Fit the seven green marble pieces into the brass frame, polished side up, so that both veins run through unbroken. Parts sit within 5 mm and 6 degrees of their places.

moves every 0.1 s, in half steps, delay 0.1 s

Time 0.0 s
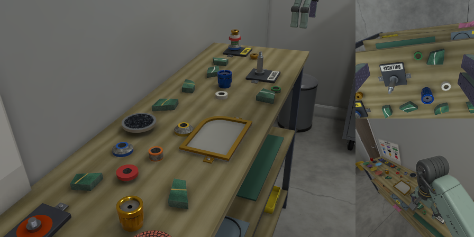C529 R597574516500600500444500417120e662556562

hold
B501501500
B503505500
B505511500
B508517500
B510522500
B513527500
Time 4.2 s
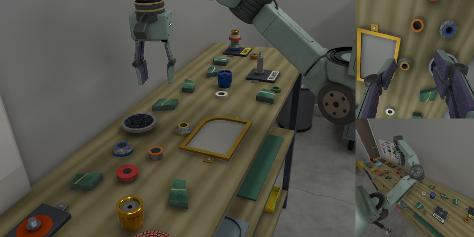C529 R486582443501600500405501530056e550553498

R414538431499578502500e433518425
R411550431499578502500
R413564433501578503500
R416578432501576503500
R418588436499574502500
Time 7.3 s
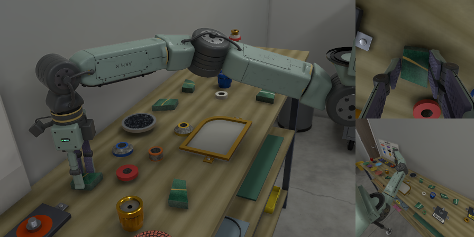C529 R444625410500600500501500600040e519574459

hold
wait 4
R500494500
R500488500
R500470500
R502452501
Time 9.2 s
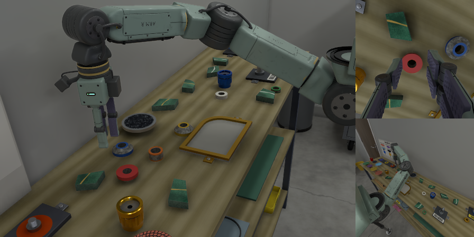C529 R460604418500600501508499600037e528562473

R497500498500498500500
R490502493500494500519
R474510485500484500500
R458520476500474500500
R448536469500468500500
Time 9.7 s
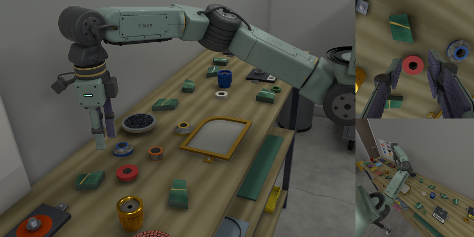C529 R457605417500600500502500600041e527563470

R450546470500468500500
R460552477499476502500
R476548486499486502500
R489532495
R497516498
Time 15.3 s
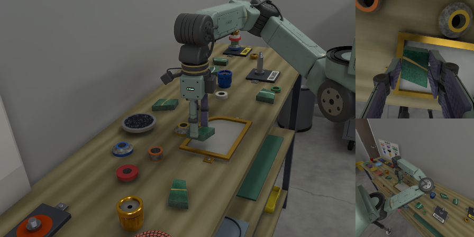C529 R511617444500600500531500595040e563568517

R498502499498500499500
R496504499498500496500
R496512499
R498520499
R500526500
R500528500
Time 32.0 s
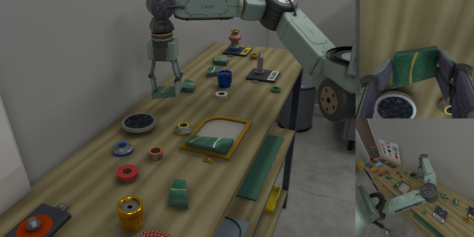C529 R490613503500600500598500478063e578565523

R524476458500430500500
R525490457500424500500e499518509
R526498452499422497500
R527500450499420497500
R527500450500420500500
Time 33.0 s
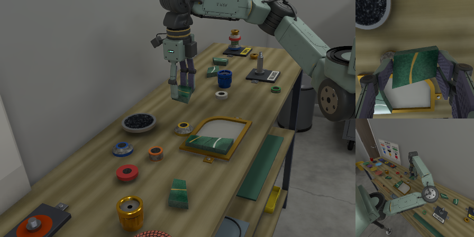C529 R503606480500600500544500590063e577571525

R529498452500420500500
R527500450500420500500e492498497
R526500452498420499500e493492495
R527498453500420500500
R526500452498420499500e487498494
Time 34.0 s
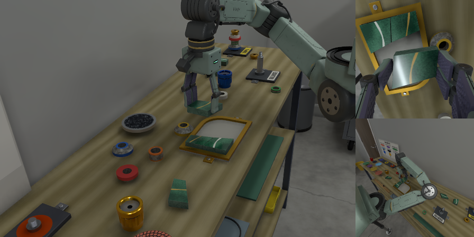C529 R516607456500600500420500560063e571572523

R507544490500482500500e508500503
R502542497
R501530498
R500518500
hold
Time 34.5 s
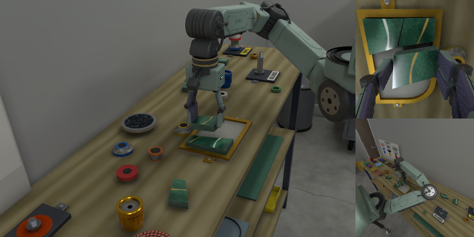C529 R518617453500600500411500546063e571573523

hold
hold
R500500500
R500504500
R500512500
R500518500
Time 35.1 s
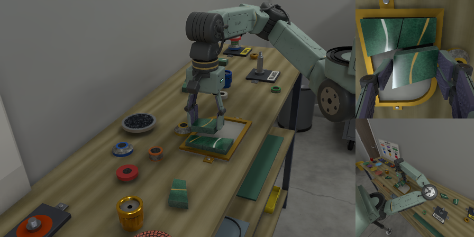C529 R518618453500600500411500546063e572574524

R500522500
R500524500
R500522500
R500516500
R500508500
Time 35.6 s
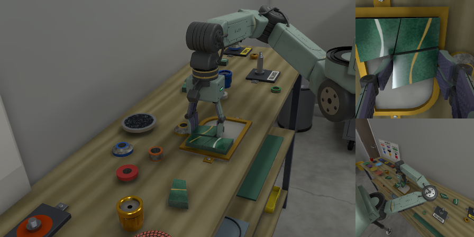C529 R518624453500600500411500546063e571576524

hold
hold
R500502500500500500510
R500502500500500500506
hold
hold
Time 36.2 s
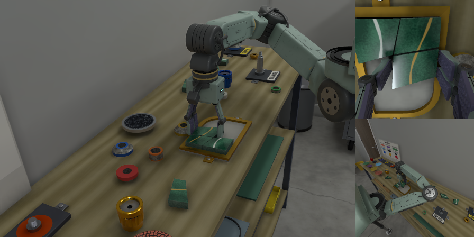C529 R518625453500600500411500546070e571577525

hold
hold
R500494500
R500486500
R500468500
R500450500500500500515
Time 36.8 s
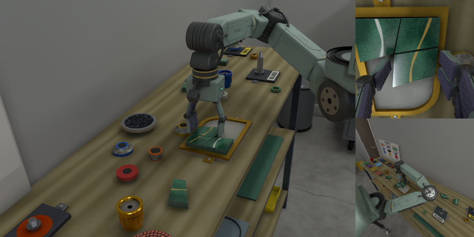C529 R518623453500600500411500546069e571577524

R499438497500498500500
R498438492500494500500
R495456482500484500500
R490474469500472500500
R485490448501452498500
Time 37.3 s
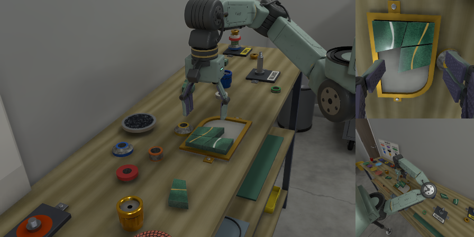C529 R517610450500600499408500539084e570571522

R481498433501438498500
R475502420500428500500
R476500415500424500500
R475500410500420500500e422504441
R475500410499418502500e435486436
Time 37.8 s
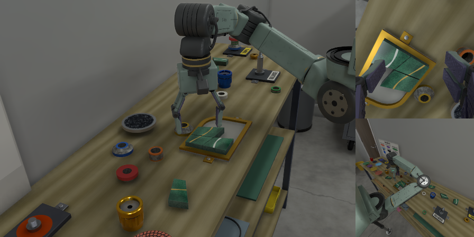C529 R512609432501600500402501481084e552572511

R475500413499420502500e441490435
R475500413499420502500
R474504411500420500500
R474508414500424500500
R477518424499432502500e455512435
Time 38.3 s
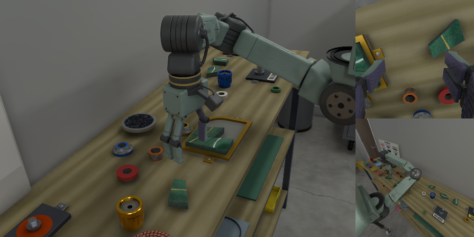C529 R505609409501600501438501422084e534572493

R481532436499442502500e474498453
R486540457499458502500e484500470
R494540474499474502500e489512485
R496532488e492516497
R497518498
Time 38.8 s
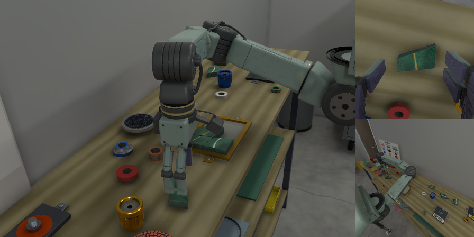C529 R501618396500600501473501404084e526574481

R500506500
R500502500500500500500
hold
hold
R500506500
R500514500
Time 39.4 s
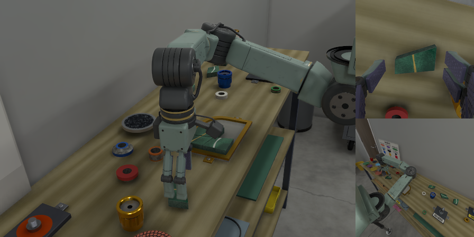C529 R501619396500600500474500404084e526575481

R500528500
R500534500
R500530500
R500516500
hold
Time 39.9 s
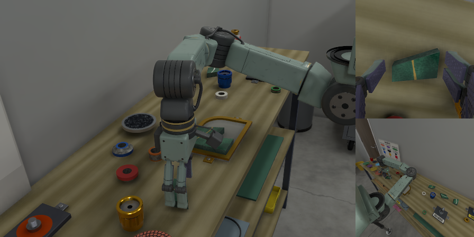C529 R501626396500600500473500404084e525578482

hold
hold
R500500500500500500480
hold
hold
hold
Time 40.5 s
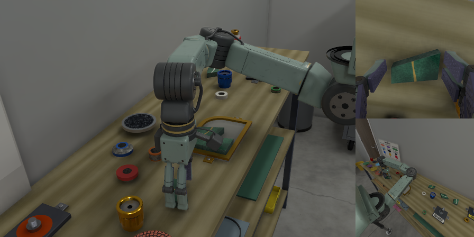C529 R501626396500600500473500404078e525579482

hold
hold
hold
R500500500500500500494
hold
hold
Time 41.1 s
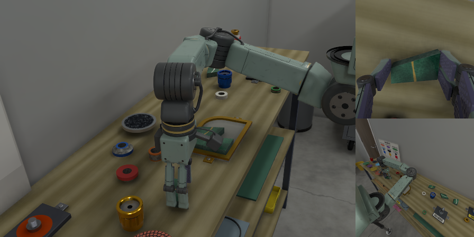C529 R501626396500600500473500404068e525579482

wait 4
R502502501
hold
hold
hold
R499496502
R499486502
R499466502
R501448503500502500500
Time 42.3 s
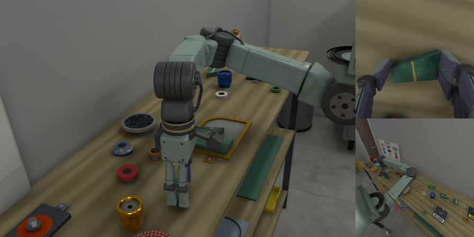C529 R501625397500600500473500404068e526578482

R507448515500512500500
R510456531500524500500
R519474554500542500500
R522490574500558500500
R529498588500570500500
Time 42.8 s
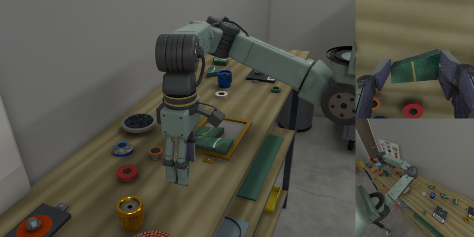C529 R503614403500600500458500409068e530572487

R532500598500576500500
R534498602501580498500
R535500604499582497500
R534500606499582497500
R534500602501580498500
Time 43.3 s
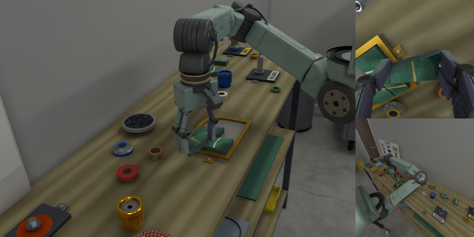C529 R512614428500600500410500457068e550568508

R533498600501580498500
R533498600501578498500
R528502590501570498500
R524508575501560498500
R519512554503542499500
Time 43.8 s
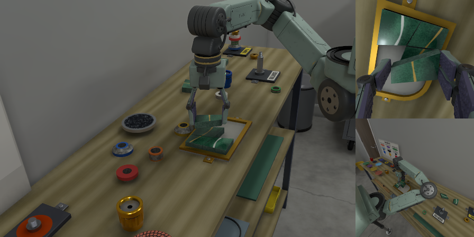C529 R520615453500600499403500524068e577566522

R511516534502526501500
R504514515500512500500
R501508506500504500500
hold
hold
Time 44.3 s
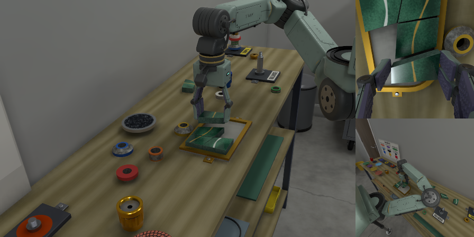C529 R523618461500600500411500545068e586566525

R500500500500500500500
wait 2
R500500500
R500502500
R500510500
R500518500
R500524500
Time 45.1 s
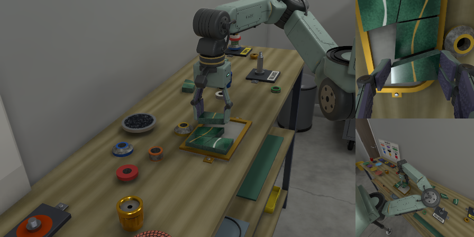C529 R523619461500600500411500545068e586567525

R501526498
R501522498
R500516500
R500510500
hold
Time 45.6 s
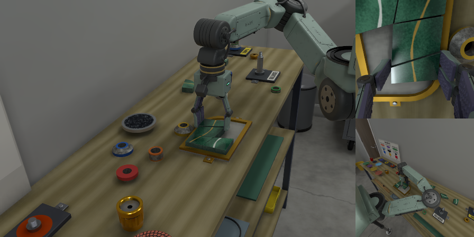C529 R523625461500600500411500545068e585569526

hold
hold
R499502502500500500510
R499502502500500500506
R500500500
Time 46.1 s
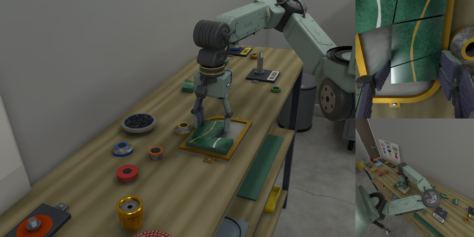C529 R523625461500600500411500545072e585569526

hold
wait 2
R500496500
R500488500
R500468500
R499448502
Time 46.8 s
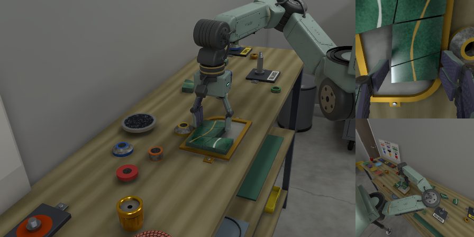C529 R523624461500600500411500545074e585569526

R500430507
R502426518500498500500
R508436542500496500500
R511456568500492500500
R515476598500490500500
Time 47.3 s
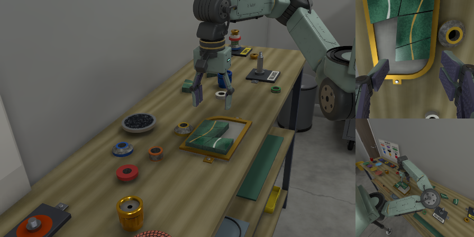C529 R523608465500600500410500544074e589564525

R517490616501486498500
R518498629501484498500e580520511
R518500632501484498500e578508503
R521500636501486498500e578494496
R519502637500484500500e564500495
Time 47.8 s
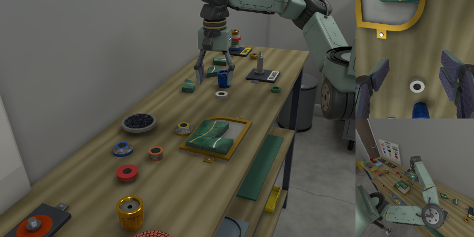C529 R528605494500600499406500533074e607570529

R519502635502484501500e551498494
R518502632502484501500e540494491
R521500636503484499500e528498495
R519500637503484499500e513510502
R519502635503486499500e503506502
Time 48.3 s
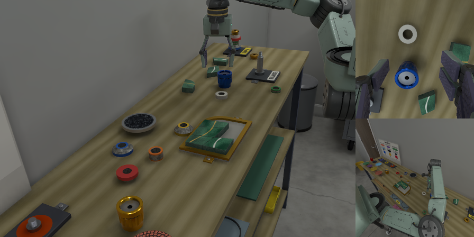C529 R533605529500600499402501519074e619570527

R518502632503486499500e498488496
R517500633504484501500e487490498
R516500635503484502500e472502505
R516510635502484501500
R517520631503484499500
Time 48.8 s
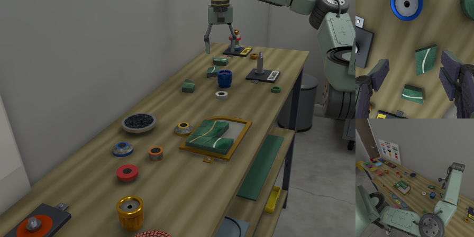C529 R538605563500600499400500506074e617571528

R515536620503486499500
R511550600503488499500
R507556571503492499500
R504552547504494501500
R500536522
